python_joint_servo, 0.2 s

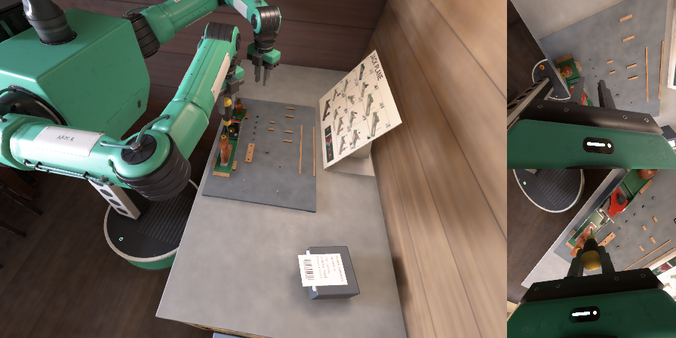R joints 100 3 -82 98 -79 97 -57, 446 118 222, 0 0 -100, 44 90 0, 28. L joints 112 66 -102 116 101 -93 -61, 497 342 194, 0 0 -100, 94 -35 0, 27. Torso joints 614. Base. Camera 694 -435 716, -15 57 -81, 95 31 4
right.servo_j([1.737, 0.051, -1.430, 1.716, -1.387, 1.692, -0.993])
right.gripper.move(0.028)
left.servo_j([1.962, 1.154, -1.787, 2.031, 1.766, -1.628, -1.062])
left.gripper.move(0.027)
torso.move(0.614)
base.move(0.000, 0.000, 0.000)

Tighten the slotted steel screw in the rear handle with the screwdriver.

right.servo_j([1.760, 0.056, -1.454, 1.723, -1.375, 1.664, -0.543])
right.gripper.move(0.000)
left.servo_j([1.961, 1.155, -1.787, 2.030, 1.766, -1.627, -1.063])
